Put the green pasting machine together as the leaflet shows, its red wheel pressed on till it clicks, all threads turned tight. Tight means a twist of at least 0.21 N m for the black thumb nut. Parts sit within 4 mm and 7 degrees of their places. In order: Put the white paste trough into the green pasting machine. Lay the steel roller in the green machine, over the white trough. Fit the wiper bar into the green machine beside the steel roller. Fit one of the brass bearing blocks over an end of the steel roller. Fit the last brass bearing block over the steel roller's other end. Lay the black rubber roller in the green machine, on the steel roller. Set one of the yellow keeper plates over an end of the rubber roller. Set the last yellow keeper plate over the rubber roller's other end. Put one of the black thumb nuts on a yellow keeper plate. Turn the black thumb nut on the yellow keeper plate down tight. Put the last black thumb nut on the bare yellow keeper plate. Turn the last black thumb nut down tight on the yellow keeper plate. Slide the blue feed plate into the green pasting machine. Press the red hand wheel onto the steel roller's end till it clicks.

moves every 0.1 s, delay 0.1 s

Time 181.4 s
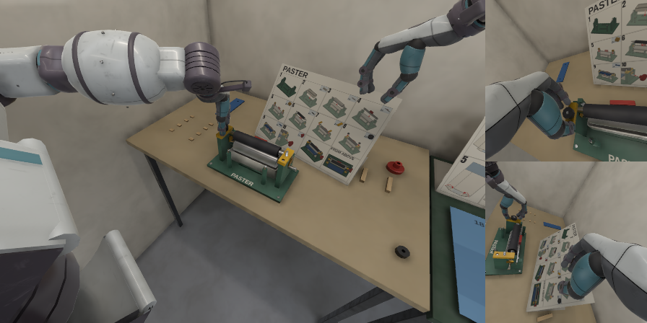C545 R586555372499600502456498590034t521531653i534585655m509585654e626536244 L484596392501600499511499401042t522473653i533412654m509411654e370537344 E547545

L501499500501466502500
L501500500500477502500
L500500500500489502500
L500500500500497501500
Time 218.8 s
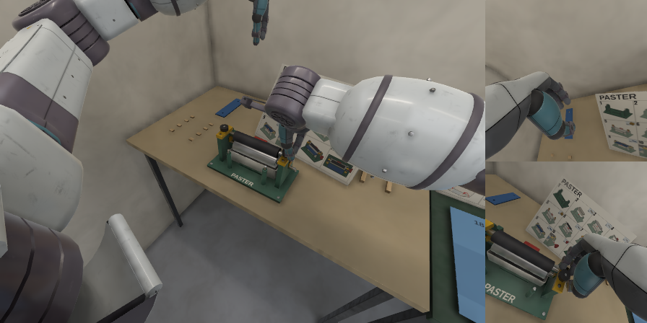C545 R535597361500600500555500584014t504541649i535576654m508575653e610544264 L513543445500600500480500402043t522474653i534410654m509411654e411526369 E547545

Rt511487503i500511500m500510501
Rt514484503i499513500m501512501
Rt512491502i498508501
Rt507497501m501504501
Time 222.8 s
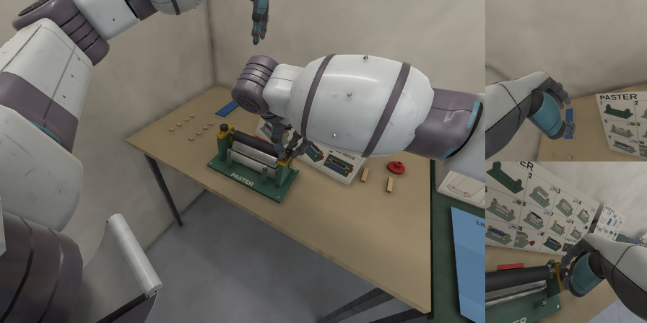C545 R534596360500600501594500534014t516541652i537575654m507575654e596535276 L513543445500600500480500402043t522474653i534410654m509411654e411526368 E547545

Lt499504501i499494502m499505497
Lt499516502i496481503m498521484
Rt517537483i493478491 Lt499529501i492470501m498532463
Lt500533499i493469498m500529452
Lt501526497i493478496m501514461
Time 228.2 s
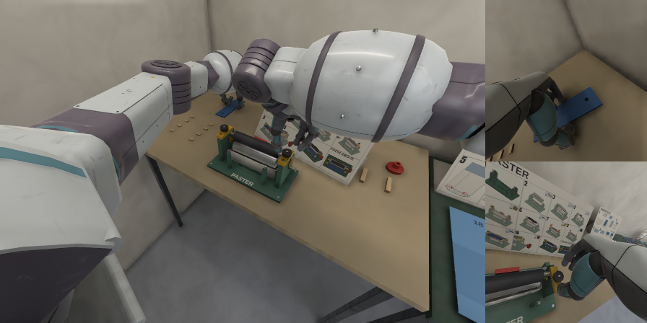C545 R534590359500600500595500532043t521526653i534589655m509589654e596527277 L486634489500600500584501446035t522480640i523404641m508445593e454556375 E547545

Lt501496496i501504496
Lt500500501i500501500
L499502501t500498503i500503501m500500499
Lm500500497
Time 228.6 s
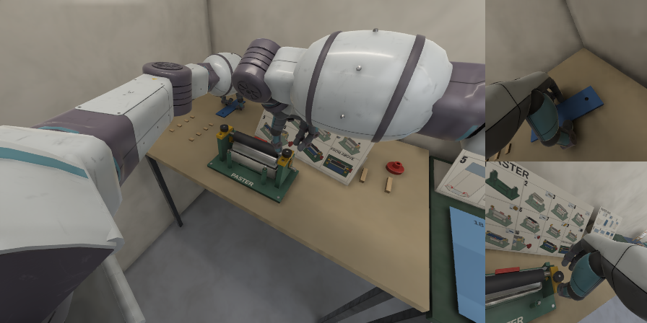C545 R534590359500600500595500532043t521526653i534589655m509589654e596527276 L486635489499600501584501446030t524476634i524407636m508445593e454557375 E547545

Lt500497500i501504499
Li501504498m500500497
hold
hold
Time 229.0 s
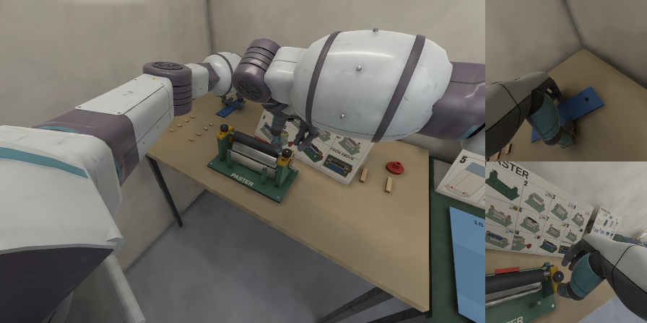C545 R534590359500600500595500532043t521526653i534589655m509589654e596527277 L486635489499600501584501446030t524477636i524408636m508445590e454557375 E547545

Li500503499
hold
R500499501t500503500i500497500m500498500
R500490500501501500500t500506500i500494500m500495500 L500499500
R499481499503503502500e501481497 L500495500
R496483495509511508500t500505500i500494500m500495500e508482492 L499488500e495491502
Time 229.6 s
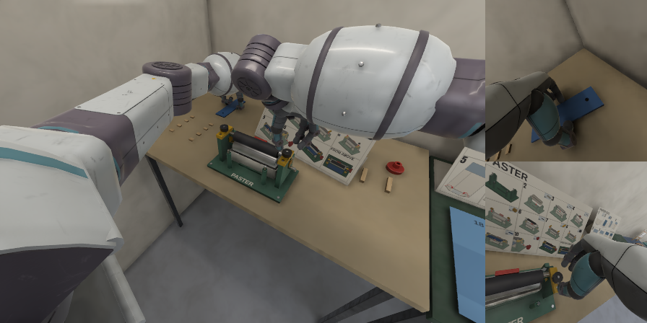C545 R534587359500600501595500531036t521530653i534586655m509586654e596526276 L486635489499600501584501446030t524477635i524408636m508445589e454557375 E547545

R494490490515519513500t500505500i500496500m500495500e516510489 L499482499t500496499
R493498486519523517500t501509498i500495499m500496499 L500472494500501500500i501503499m500500499
R493504486520524519500t500501500i500498500m500499500 L503467487500504500500t500495499i501504499m500500498
R492506488519522520500t500499500m500499500 L504469476500509500500i501505499
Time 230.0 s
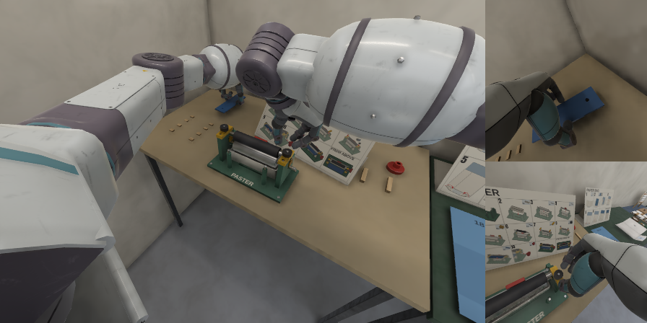C545 R531583356483595527599516506023t522538653i534580654m509581654e601528272 L486625487499600501583502445030t524477636i525408636m508445588e450552376 E547545

R490506489516520519500t500498501 L505476465500513500500t500494498
R492505491513516517500 L504483464499513500500t500493498i500506498m500500499
R494504494509511513500e505544490 L503488471499511500500m500500499
R497504495506508511500e496563492 L504492478499509499500e475492495
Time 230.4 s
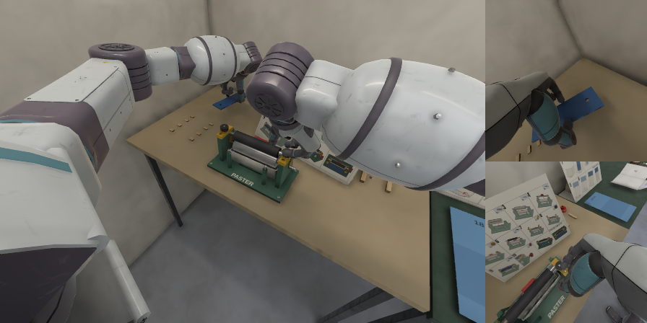C545 R527584353471579554590542487024t522536653i534580655m509580654e609545266 L488616474498600502573503431029t524476635i524408636m508445587e430546374 E547545

R497505496505507510500e488575492 L504494481498507499500t500492498i501508498m500500498e480492496
R497504496506507510500e482573491 L503494481498507500500
R496503496506507510500e478568490 L503493480499508500500t500490497i501509497
R495504495507508512500e472571486 L502491476500509499500
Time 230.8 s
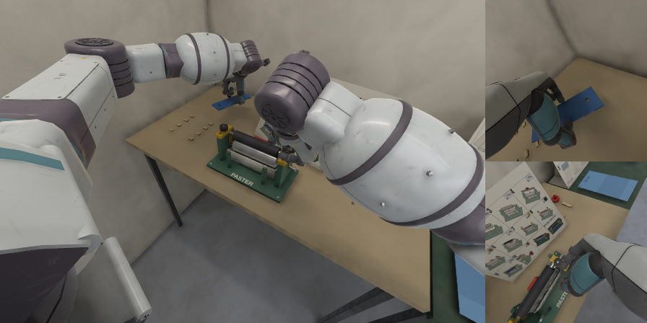C545 R525585351465569563580557482024t522536653i534580655m509580654e605573261 L489613465498600502564502423029t524476635i524408636m508445585e420543372 E547545

R494506493509509515500e466575481 L503490471499510499500t501489497i502510497m500500499
R494506493509509517500e461573477 L504490469499511500500
R493506493509509518500e456569475 L505489467499512500500t501488497i502511497m500500498
R492506493510509521500e451567470 L506488465499513500500
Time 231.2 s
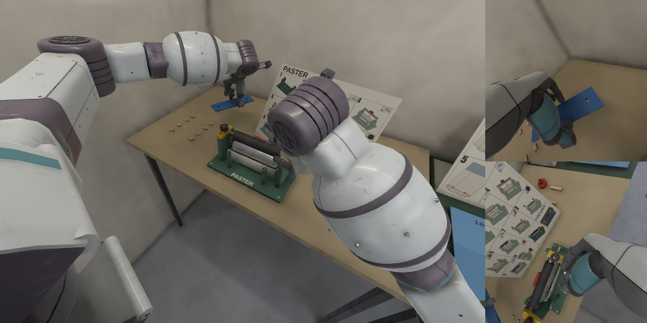C545 R523586349459552575562576481024t522536653i534580655m509580654e591604254 L491609453499600502552502414029t524476635i525408636m508445584e410542369 E547545

R492508492510508523500e447565465 L505487462499514500500t500487496i501512496
R491508492511507524500e444560461 L506486459499515500500
R490509492511507526500e443554456 L506485457499516500500t501486496i502514496m500500499
R491512492511506526500e444547451 L507484454499517499500
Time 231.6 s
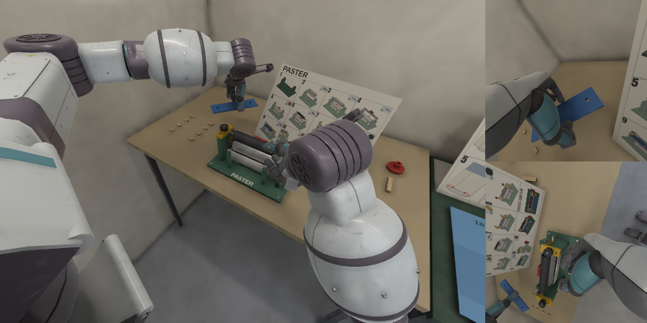C545 R519587346454525585530595488024t522536653i534580655m509580654e569630240 L494604436499600502532502405029t523476635i524408636m508445583e399539364 E547545

R492518493510505522500e454538450 L508483450499519499500t501484495i502515495m500499498
R494524494507504516500e468528454 L508482447499520500500
R497524497504502509500e483517466 L508481446499520500500
R499520499e494509478 L508481446499520500500t501482495i503516494m500500499
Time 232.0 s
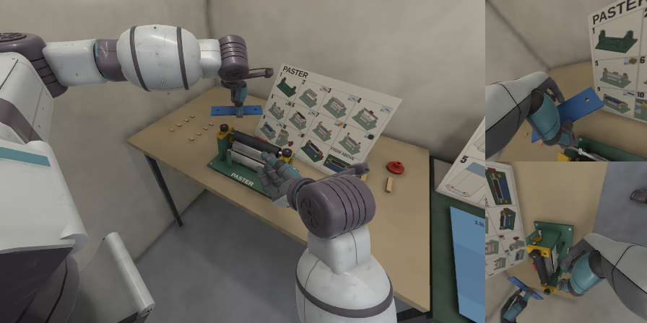C545 R516594344456501590501600499024t522536653i534580655m509580654e550647220 L497596415500600503505503400030t524476635i524408636m508444581e388538358 E547545

R499512500e499504490 L508483445499520500500
L508482445499520500500
L508482446498521500500
L508484445498521500500i502517494m500500499
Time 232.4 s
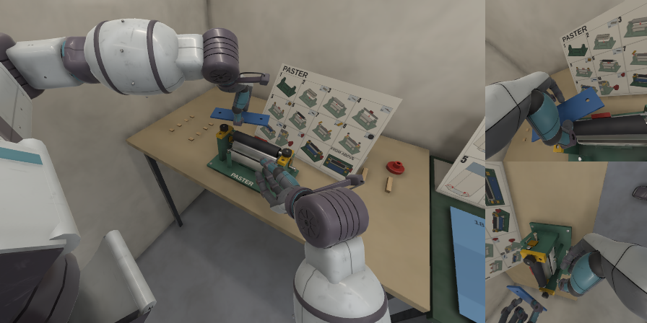C545 R516598344456500590500600500024t522536653i534580655m509580654e549649215 L500589391500600503476503403030t524476636i525408636m508444580e380536352 E547545

L509488445499521500500
L508498449499519500500
L505517464499513500500
L503531481498507499500
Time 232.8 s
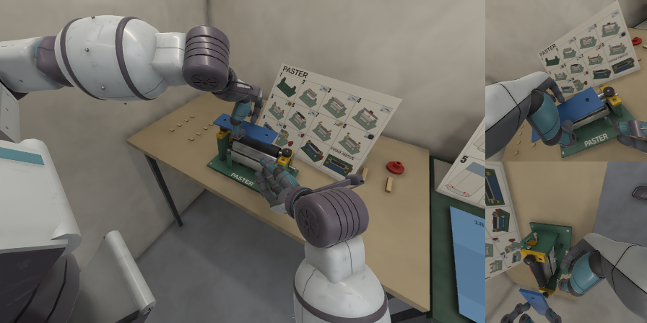C545 R516598344456500590500600500024t522536653i534580655m509580654e549649215 L504586369500600503449503414030t524476636i525408636m508444579e375536348 E547545

L502532493498503499500
L501523499
L500512500
hold
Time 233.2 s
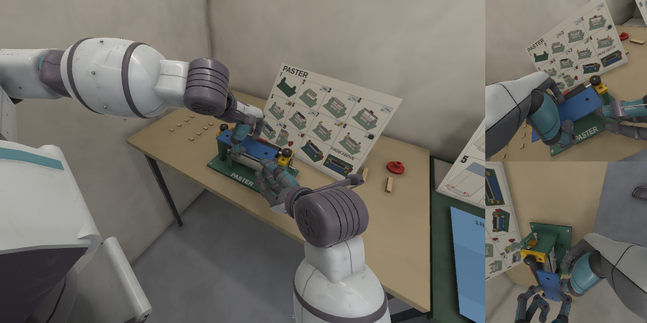C545 R516598344456500590500600500024t522536653i534580655m509580654e549649215 L504598366501600501446502416030t524476636i525408636m508444579e374537347 E547545

hold
hold
R495498508501501500500e502497505
R490496517502502499500e498496512
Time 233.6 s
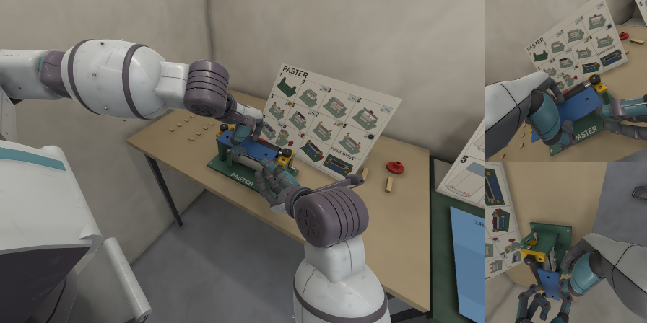C545 R516598344456500590500600500024t522536653i534580655m509580654e549649215 L504598366501600501446502416030t524476636i525408636m508444579e374537347 E547545

R487496522503502499500e492496516
R486496521503502499500
R489497518
R492498514
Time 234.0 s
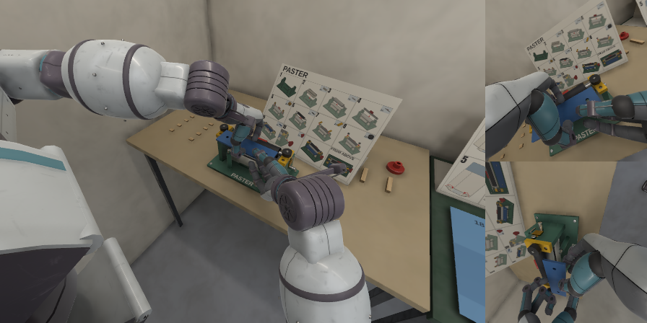C545 R510596353458497591501600504024t522536653i534580655m509580654e546647221 L504598366501600501446502416030t524476636i525408636m508444579e374537347 E547545

R495500512
R495499511
R496500507
hold
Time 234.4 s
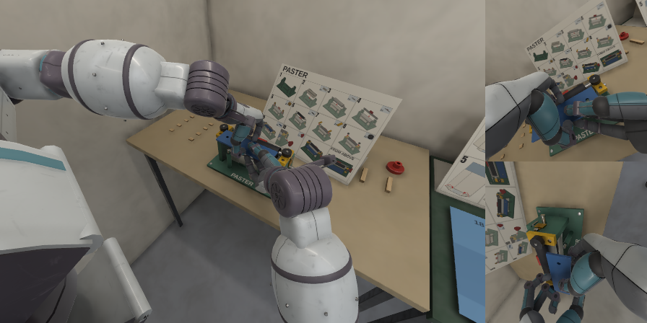C545 R508596358459497591501600504024t522536653i534580655m509580654e543646225 L504598366501600501446502416030t524476636i525408636m508444579e374537347 E547545

hold
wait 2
Rt500503500i500497500m500499500
Rt500506500i500494500m500496500
Ri500494500
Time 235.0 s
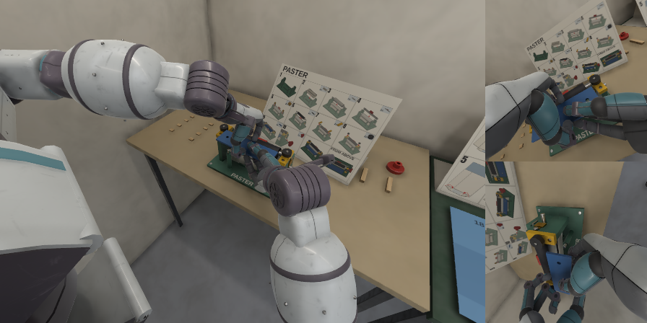C545 R508596358459497591501600504022t522537653i534578655m509580654e543646226 L504598366501600501446502416030t524476636i525408636m508444579e374537347 E547545

Rt500505500i500494500m500495500
Rt500505500i500494500m500495500 Lt501481494
Rt500505500i500494500m500495500
Rt499505500i500499499m500495500
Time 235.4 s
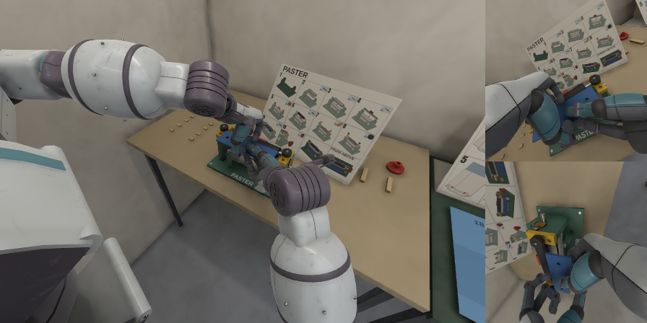C545 R508596358459497591501600504009t522544654i534572655m509574654e543646226 L504598366501600501446502416030t524476636i525408636m508444579e374537347 E547545

Rt499505500m500495500
Rt500505500m501500500
Rt500504498i499495499m500498499
Rt501512495i498490497m499494496
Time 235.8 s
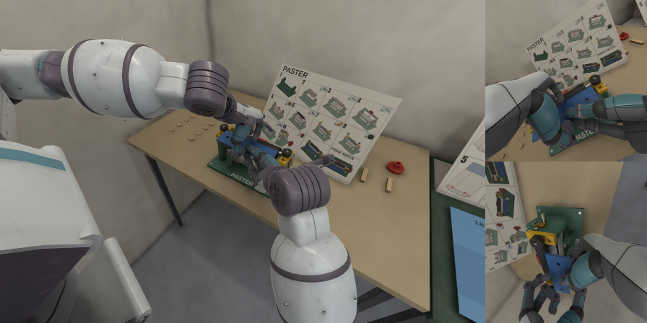C545 R508596358459497591501600504004t521548654i534572655m509572655e543646226 L504598366501600501446502416029t523476636i525408636m508444579e374537347 E547545

Rt502520492i497486496m499489495
Rt503522491m499488494
Rm499489495 Lt501486495i502513496
Lt500495499i500504499
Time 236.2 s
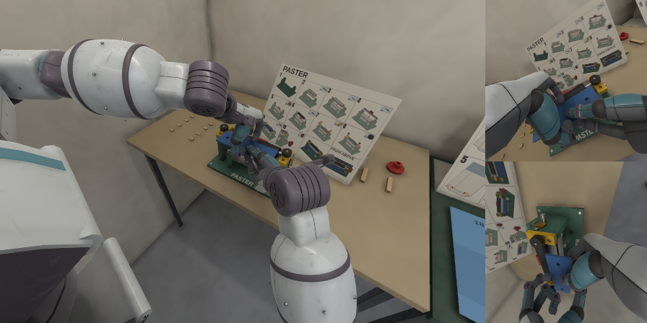C545 R508596358459497591501600504000t521549653i533569655m509570654e543646226 L504598366501600501446502416030t524476636i525408636m508444579e374537347 E547545

Ri498488495 Lt500500501i500500501
Lt500501502i500499502
Lt498501503i500499503
Lt499502503i499498503
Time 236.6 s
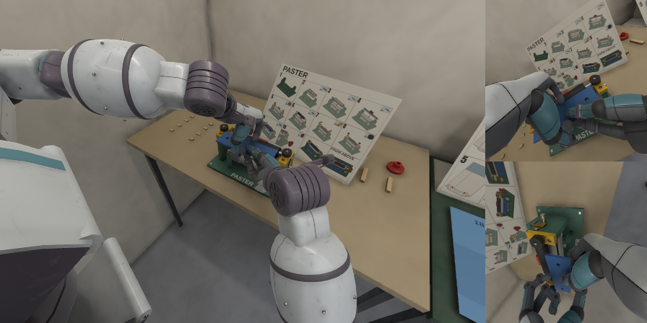C545 R508596358459497591501600504000t521549653i533569655m509570654e543646226 L504598366501600501446502416031t524477637i524407638m508444579e374537347 E547545

Lt499502504i499498504
Lt499502504i499498504
Li499498503
Lt498500502i500500501
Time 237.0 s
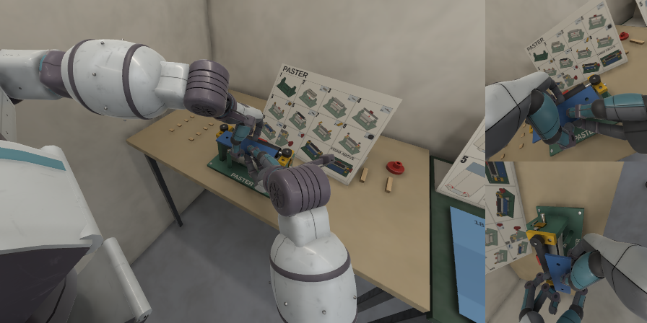C545 R508596358459497591502600504000t521549653i533569654m509570654e543646226 L504598366501600501446502416035t522480641i523404642m508444579e374537347 E547545

L500498500t498500501i500501499
L499489500t499500500
R500501500 L496478502
R501506501e504501497 L485470508t502500498i500499500m500501503
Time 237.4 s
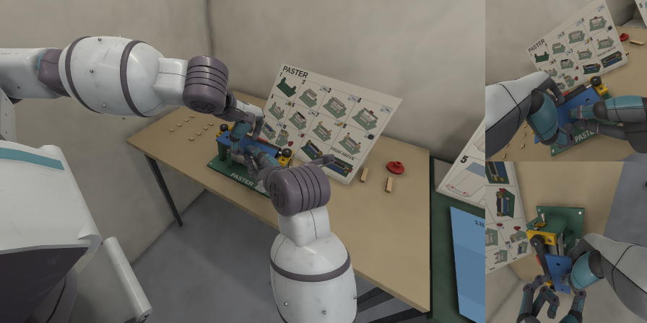C545 R508596358459497591501600504000t521549653i533569654m509570654e543646226 L504595366501600501446502416035t521480643i523405642m508444579e373536347 E547545

R501512502499499501500e506501495 L473467514m500501507
R500515502498499501500e507501495 L464468518m500502509e470501469
R500516502498499500500e506501495 L462471519t501501500m500501509
R501516502498499500500e506501495 L469477516i500499500m500500507
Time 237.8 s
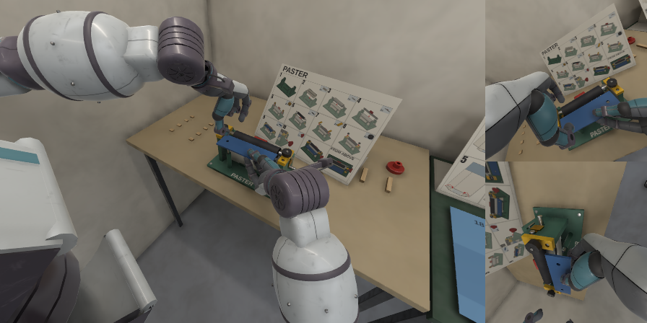C545 R508601359458498591501600502000t521549653i533569654m509570654e545646224 L492581372501600501446502416034t522480641i523404642m508446587e364535338 E547545

R501512501e505500496 L478484512
R501507501499500501500e503500498 L490492506
hold
R500501500 L500500500m500500501
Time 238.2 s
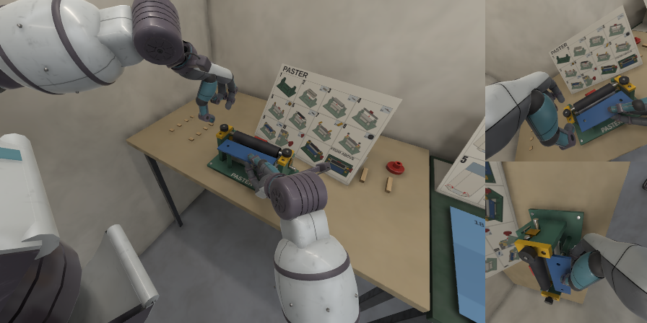C545 R508606360457500590500600500000t521549653i533569654m509570654e547646223 L484575376502600501446502416036t523481641i523403642m508446592e357536329 E547545

hold
hold
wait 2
R500501500500500501500
R500503499500500502500
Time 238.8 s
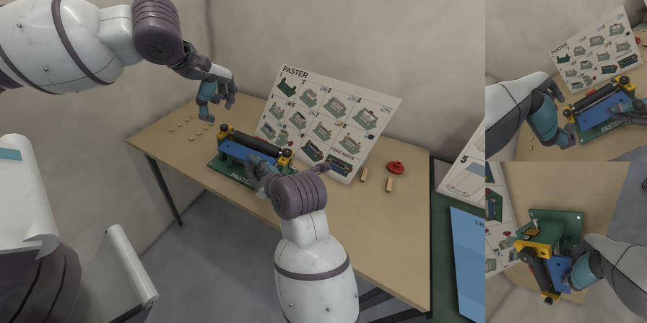C545 R508606360457500590500600500000t521549653i533569654m509570654e547646222 L484575376501600501446502416036t523481641i523403642m508446593e357536330 E547545

R500505499
R501506499500501501500
R501506500
R500507500e502501495
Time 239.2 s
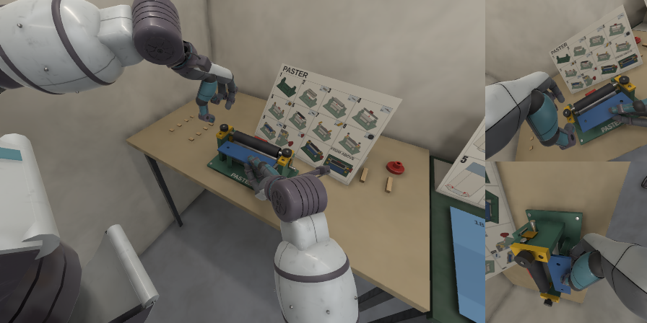C545 R508608360458499591498600500000t521549653i533569654m509570654e546647221 L484575376501600501446502416036t523481641i523403642m508446593e357536330 E547545

R500508500e505501494
R500509500e504502494
R500506500e502502496
hold
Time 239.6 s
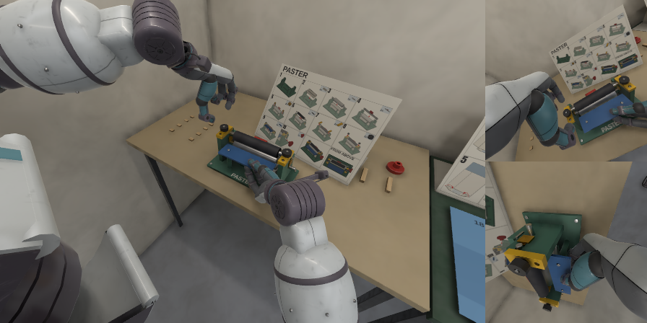C545 R509611360458499591498600500000t521549653i533569654m509570654e547648219 L484575376501600501446502416036t523481641i523403642m508446593e357536330 E547545

R500500500
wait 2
Lt500501501i500498502m500500501
Lt501507506i501491508m499498514
Lt501518511i503479512m498486538
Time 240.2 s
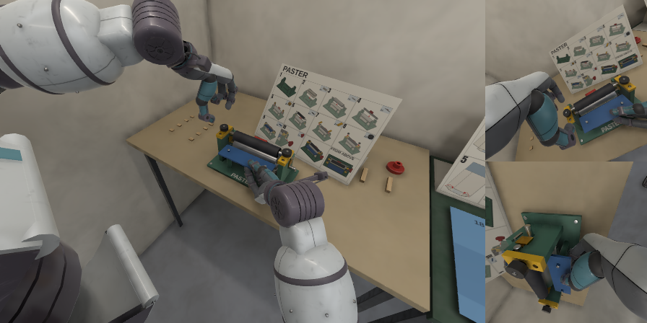C545 R508612360458499591498600500000t521549653i533569654m509570654e547648218 L484575376501600501446502416037t523481642i523402643m508446594e357536330 E547545

Lt498527510i508473509m499452556
Lt497525505i508482505m501429546
Lt501516500i507493501m502446523
Lt500507499i504495499m502465504
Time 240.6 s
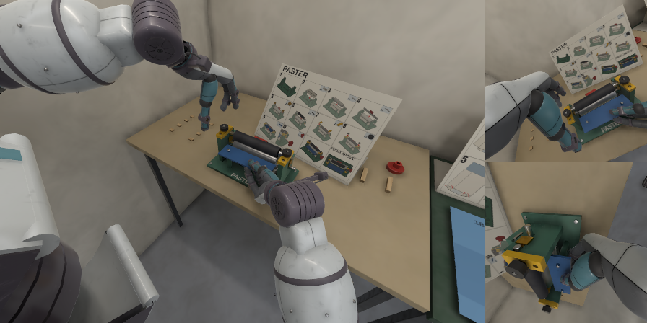C545 R509612360458499591498600500000t521549653i533569654m509570654e547648218 L484575376501600501446502416107t521510653i531374655m507392654e357536330 E547545

Li502496499m501486500
hold
Rt502517494i499491497m500492496 L501500500t499499501i500504501m500502500
Rt501506498i500496499m500497499 L510500498t499496501i500508501m500508500
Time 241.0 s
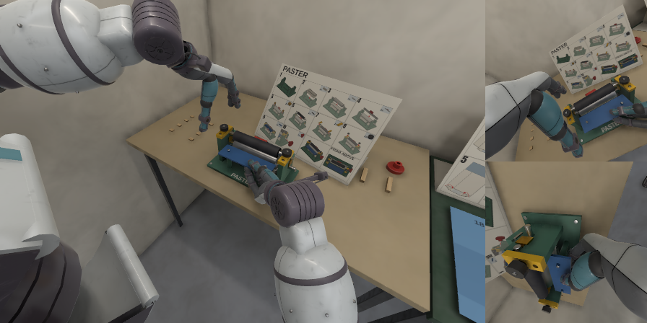C545 R509612360458499591498600500000t521549653i533569654m509570654e547648218 L484575376501600501446502416119t522514652i533370654m509370655e357536330 E547545

Rt500499500i500501500m499500500 L522500495500499500500t499492502i500511501m500511500
Rm499501500 L539501491500498501500t500490501i500510500m500511500
Ri499501500 L551501488500497501500t500489501i500510500m500511500
Rt500500499i500501500m500501500 L559501485500497500500t500489500i500510500m500511500
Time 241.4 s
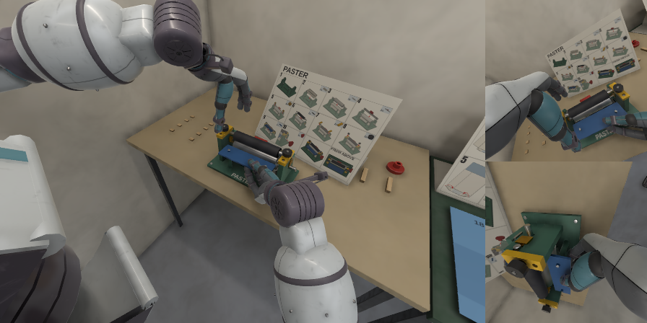C545 R509612360458499591498600500004t521547653i534571655m508571654e547648219 L496575374501600501448501415101t521504654i533384655m509383655e365535338 E547545

Rt500498500i500502500m500503500 L562500485500497500500t500490500i500510500m500511500
Rt500492500i500507500m501507500 L563500484500496500500t500490500i500510500m500511500e571497549
Rt500492500i500507499m501507500 L563500484500496500500t500490500i500510500m500512500e573495543
Rt500494500i500505500m501504500 L563500484501497500500t500490500i500511500m500512500
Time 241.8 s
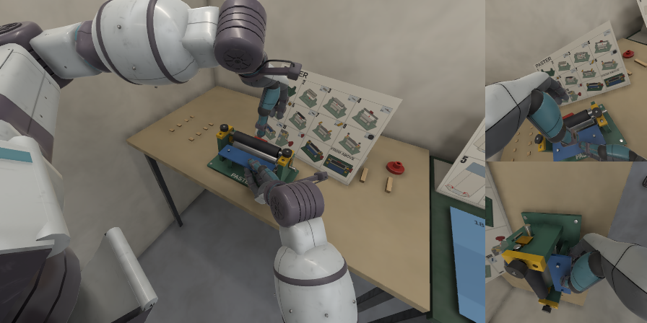C545 R509612360458499591498600500013t521543653i533575655m509576654e547648218 L522576367501600501452501412076t521492654i533396655m509396655e392535360 E547545

R500500498i500501500m500501500 L562501485501497500500t500491500i500511500m500512500
R504499491m500498500 L562500485500497500500t500491500i500511500m500511500
R509501481e508502480 L562500484500497500500t500491500i500511500e577497517
R514500473501499500500m500499500e513502473 L562500483500496500500t500490500i500506500m500506500e576496511
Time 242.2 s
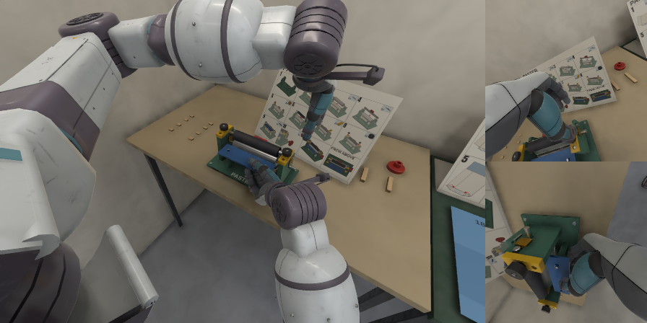C545 R510611357458499591498600500019t521539653i533578655m509578654e547648217 L549575361500600500457501410051t521481654i533409655m509411655e425533373 E547545

R519498470502498499500e517503470 L562500483500496500500t500490500i500505500m501504500e575497506
R531497474506496495500e529501467 L562502484500497500500t500499499i500503499m500503499e573499501
R544493480512494490500e544496464 L562501485501497499500t501491498i500508498m500507498e571498497
R555490483516491487500e555490460 L562501485501496499500t500498500i500501500m500501500e569498492
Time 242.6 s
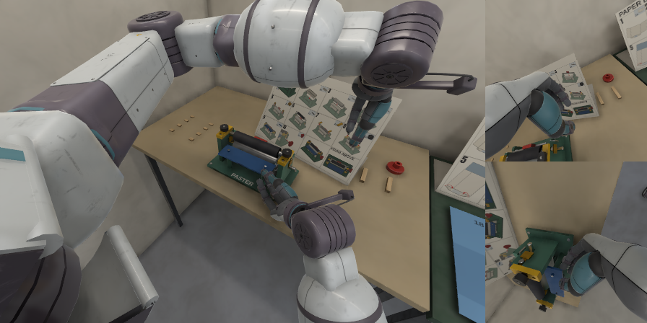C545 R520611346455496589503600506019t521539653i533578655m509577654e555650205 L576576354500600500462500408036t521473653i533416655m509416654e458532377 E547545

R561489483518490486500e559484456 L563501485500496500500t500496500e567498488
R563487483519491485500e556479453 L563503489500497500500t500498500i500499500m500499500e563499485
R562488482521493486500e550477451 L562508495501497499500t500499500i500499500m500499500e558502483
R561489483523494488500 L558515507501496499500m500499500e549508483
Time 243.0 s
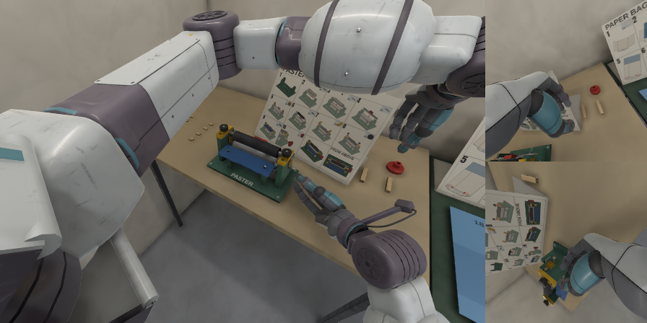C545 R545605338441484580521592534019t521539653i533578655m509577654e578644187 L603577349499600500467500406030t522468653i533418654m509417654e486531372 E547545

R561490483524496489500 L553523519500496499500e540511484
R557490484523497491500 L546528530500496499500e531513486
R552491486521498492500 L538531537501497499500e524515488
R542493489517499494500 L534535540501497499500e520517489
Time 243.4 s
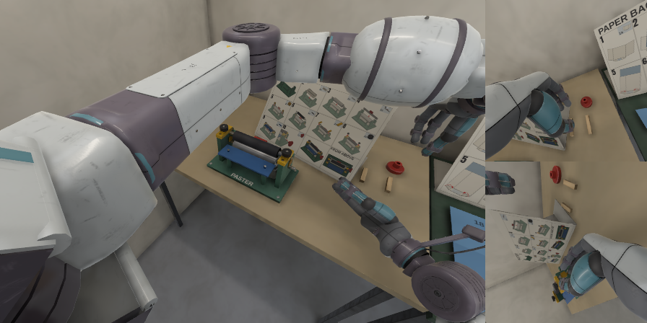C545 R569600331433470568531572563019t521539653i533577655m509577654e596632168 L625587358499600499473499404031t522468653i533417654m509416654e506535364 E547545

R530495493512499496500 L532536541501497498500e521517488
R516498497506500498500 L528539537501497498500e521520487
L522539530e518521488
R500501500501500501500 L512536519501499499500e510518492
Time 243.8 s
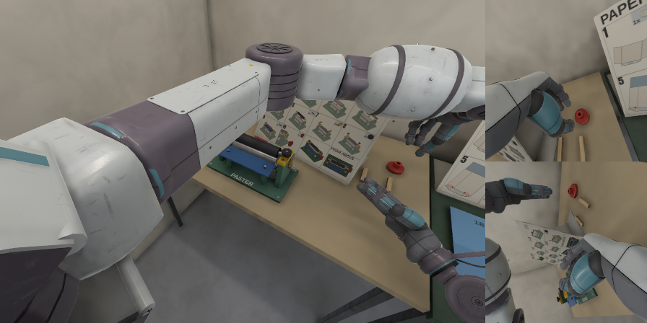C545 R580598328430464562534560573019t521539653i533578655m509577654e601627162 L638603373499600499477499403031t522468653i533417654m509416654e516542358 E547545

L504528508e502514497
L499516503e499508500
R499499500
hold
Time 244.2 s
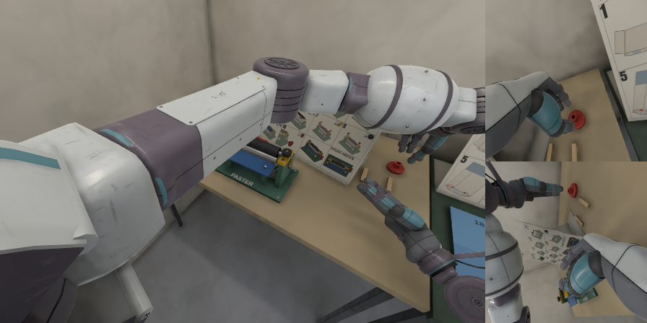C545 R580598328431463562533560573019t521539653i533578655m509577654e601628162 L641613376499600500478500403031t522468653i533417654m509416654e520549355 E547545

hold
hold
hold
hold
L500512501
